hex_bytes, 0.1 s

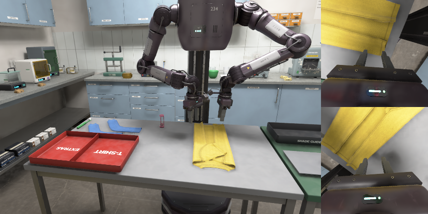R 174 419 1019, 6 100 -1, -75 4 -66, 41. L 340 432 1076, -9 100 2, 3 -1 100, 42. Base. Camera 509, -1 32 95, 100 2 0

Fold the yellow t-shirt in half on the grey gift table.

7D97838267F881572F9FF7FC8138198088098349D8800800800
